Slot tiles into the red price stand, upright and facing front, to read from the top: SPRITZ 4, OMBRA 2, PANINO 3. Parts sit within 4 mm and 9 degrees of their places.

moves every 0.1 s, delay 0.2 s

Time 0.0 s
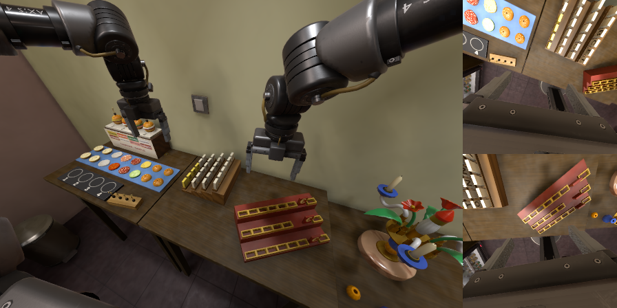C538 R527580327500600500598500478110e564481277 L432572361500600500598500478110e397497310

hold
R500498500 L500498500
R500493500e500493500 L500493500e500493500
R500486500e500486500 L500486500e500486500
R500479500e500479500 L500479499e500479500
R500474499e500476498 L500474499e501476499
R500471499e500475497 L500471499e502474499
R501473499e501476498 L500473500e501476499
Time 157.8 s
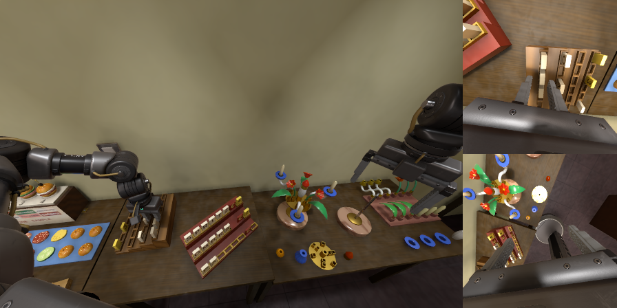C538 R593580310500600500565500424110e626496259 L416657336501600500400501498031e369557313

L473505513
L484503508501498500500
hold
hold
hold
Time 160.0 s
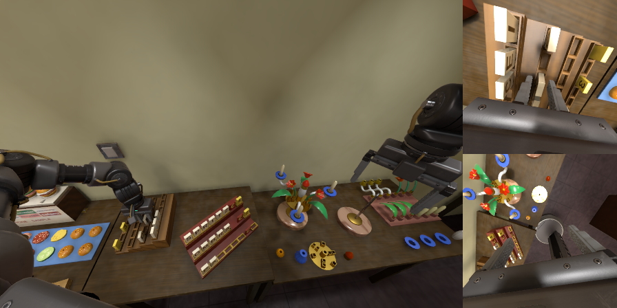C538 R593580310500600500565500424110e626496259 L401673342500600500401500485031e367564310

hold
hold
L500495500
L500487500
L500472500e495484496
L501456500
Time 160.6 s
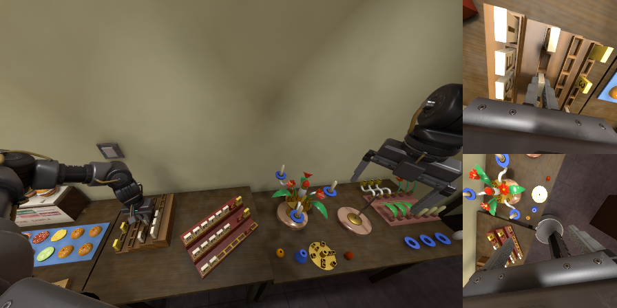C538 R593580310500600500565500424110e626496259 L401673342500600500401500486011e367564310

L501446500
L502443499
L509452496
L523465492500502500500
L537482486499507500500
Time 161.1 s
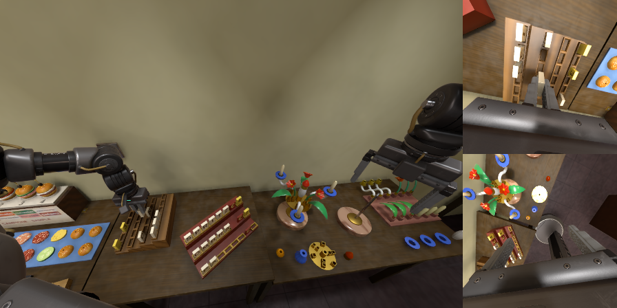C538 R593580310500600500565500424110e626496259 L401653343500600500401500486011e363555306

L549496482499514500500e523494526
L554505480499518500500e529497532
L555508480500520500500e535498535
L554509480500521500500
L553508481500521499500
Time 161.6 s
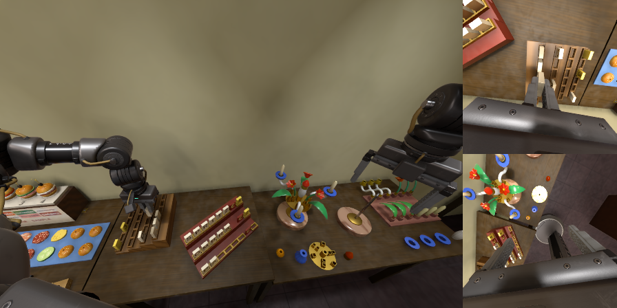C538 R593580310500600500565500424110e626496259 L419645336499600500400499501011e370551313

L554509480500521499500
L553508480500520499500
L553508480500520500500
L554508481500521500500e561508528
L554510480500521500500e566508525
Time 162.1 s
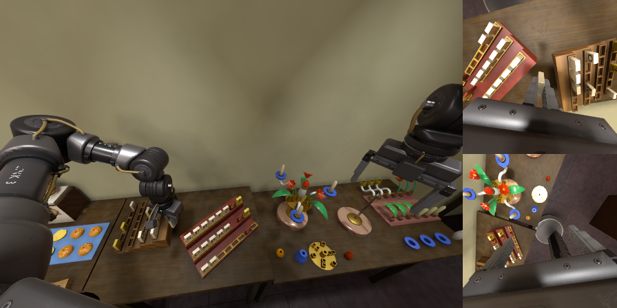C538 R593580310500600500565500424110e627496259 L445649327500600500406500534011e391553330

L553511481500521499500
L552515481500520499500
L550520481500519500500
L546526482500515500500
L541532485500511500500
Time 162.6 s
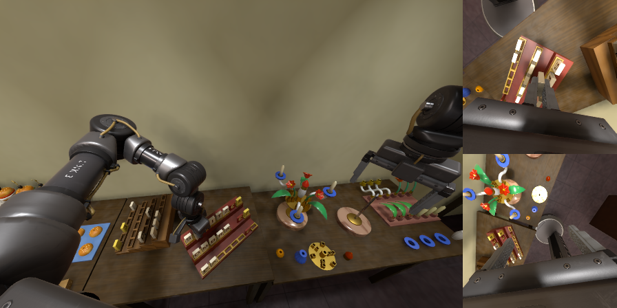C538 R593581310500600500565500424110e626496259 L470655318500600500423500564011e421559341

L531532489500506499500
L520524492e522520497
L510514496
hold
hold
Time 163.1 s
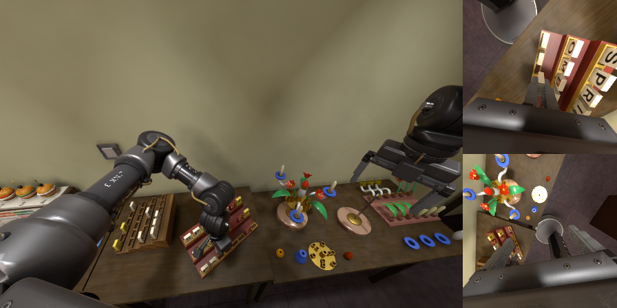C538 R593581310500600500565500424110e626496259 L488668311500600500435500576011e443572341

hold
hold
L500510500
L499520499
L499527499500501501500
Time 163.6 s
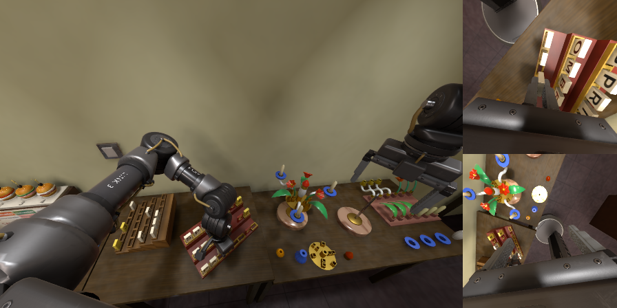C538 R593580310500600500565500424110e626496259 L489669311500600500435500576011e444572341

L499526499
L500522500500500500500
L500517500
L500512500
L500508500
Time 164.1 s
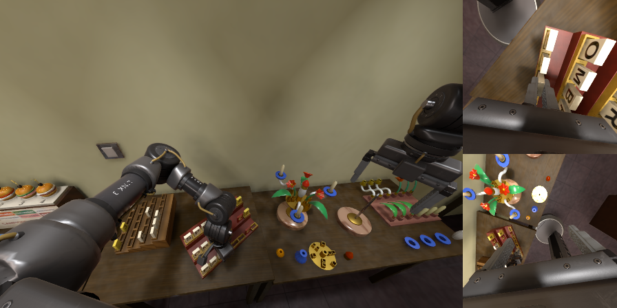C538 R593580310500600500565500424110e626496259 L489681310499600500436500577011e444581339

L500504500
hold
hold
hold
L500500500500500500521
hold
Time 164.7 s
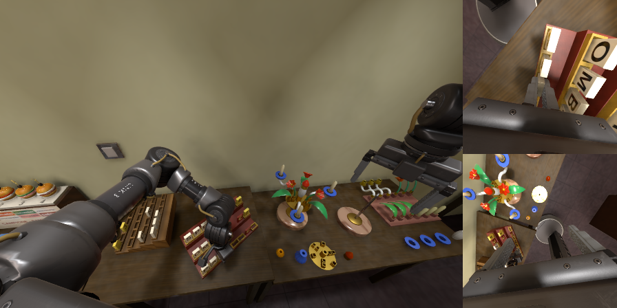C538 R593580310500600500565500424110e626496259 L489683310500600500435500576011e444584338

hold
hold
L500495500
L500487500
L500474500
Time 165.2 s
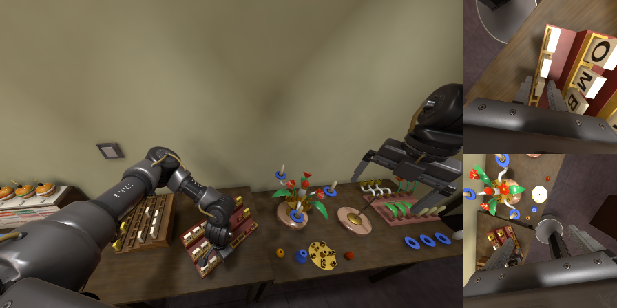C538 R593580310500600500565500424110e626496259 L489684310500600500435500576032e444584338

L499459499e502467508
L492452501500499500500e495459509
L481455504500497500500
L464465508500491500500
L447476511499481500500
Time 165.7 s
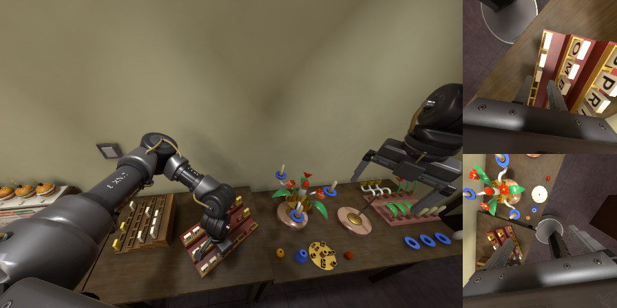C538 R593580310500600500565500424110e626496259 L487667311500600500435500576032e443573341

L436484514499473500500
L432488515500469500500
L432489515500468500500e421484478
L433489514500467501500
L434490514500467501500
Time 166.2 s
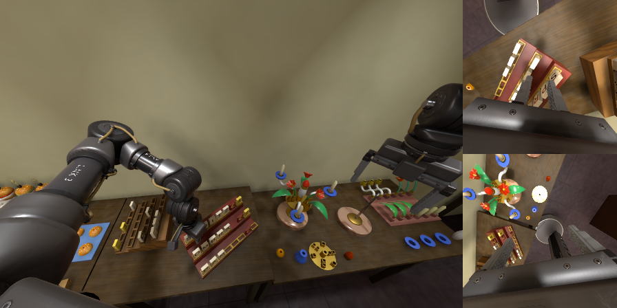C538 R593580310500600500565500424110e627496258 L461657316501600500412500547032e415562339

L434491514500468500500
L436496513500471500500e433493454
L441499512500476500500
L454502510500483501500
L469503507500491501500
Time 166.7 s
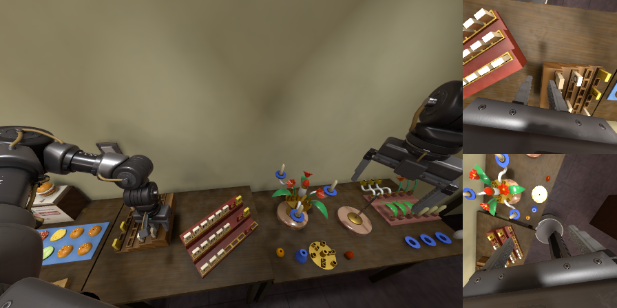C538 R593580310500600500565500424110e626496258 L430653323501600500400501497032e378556321

L484502504
hold
hold
L499500500
hold
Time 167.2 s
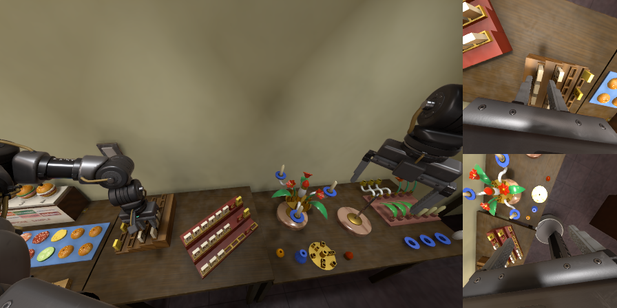C538 R593581310500600500565500424110e626496259 L418654326500600500401500485032e366557310

hold
L500511500
L500522500500499500500
L500530499
L500529500
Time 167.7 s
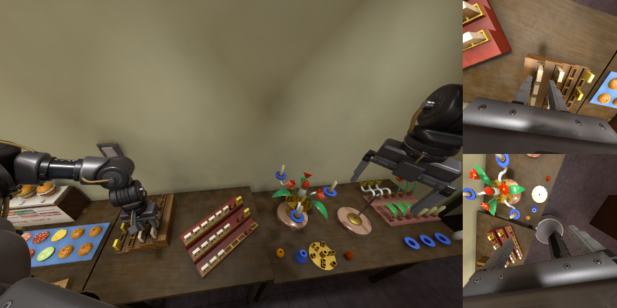C538 R593580310500600500565500424110e626496259 L418657326500600500401500485032e367557311

L500522500
L500514500
L500506500
hold
L500500500
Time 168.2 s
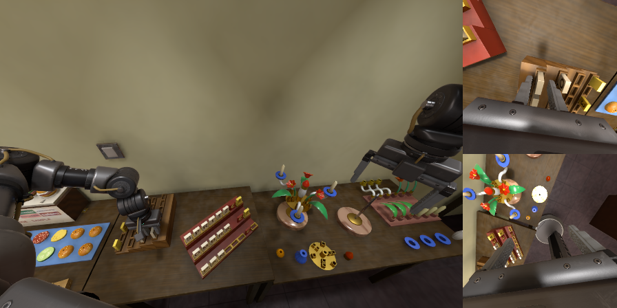C538 R593580310500600500565500424110e627496258 L418668326500600500401500485032e369564312

hold
hold
L500500500500500500469
hold
hold
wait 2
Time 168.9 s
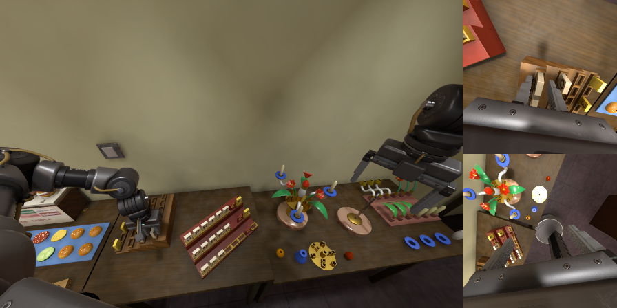C538 R593580310500600500565500424110e626496259 L418668326500600500401500485026e369564312

hold
L500495500
L500487500
L500473500e494482497
L500458499
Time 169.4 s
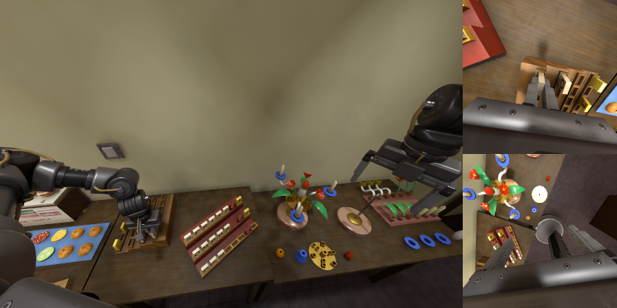C538 R593581310500600500565500424110e626496259 L418668326500600500401500485010e369564312

L507453498500499500500
L518460497499496500500
L534475496499484500500
L550490495499467501500
L561501494500453500500e558498548
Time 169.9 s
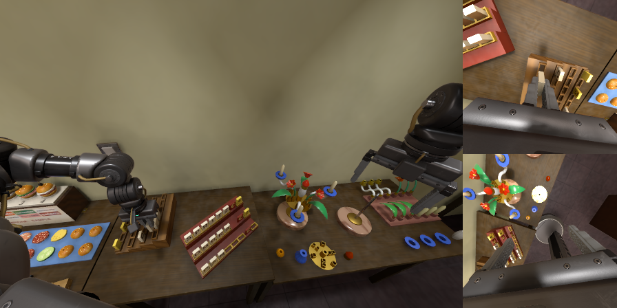C538 R593580310500600500565500424110e627496259 L420650325501600501402501483010e368554312

L565506493500446500500e568501548
Re501500500 L566508493500442500500e571504542
Re500500500 L566508491500440500500e574507536
L566508491500439499500e575509529
Re501500499 L565509492500439499500e574510522
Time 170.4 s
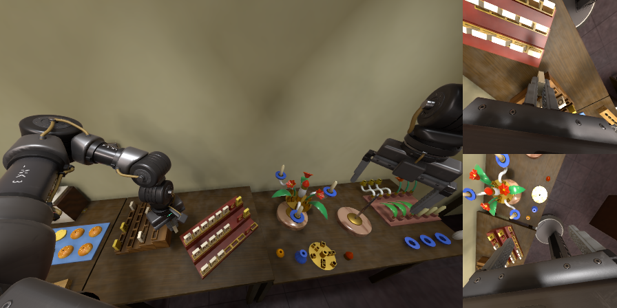C538 R593581310500600500565500424110e626496258 L447649322499600500438500422010e394554332

L565513492500440500500
L565518493500441500500
L560526492500448500500
L550532494501462499500
L537534495501478499500
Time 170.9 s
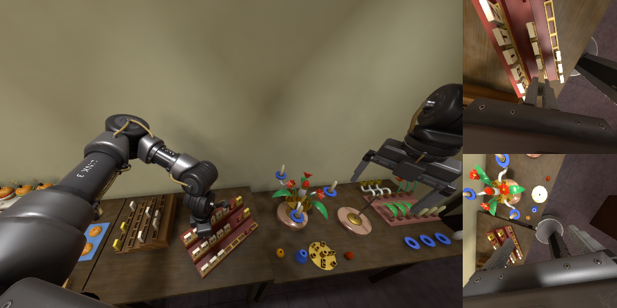C538 R593580310500600500565500424110e626496259 L479655319499600500532500405010e431560342

L523526497501490499500
L513517499500496499500
hold
L501502500500500500500
hold
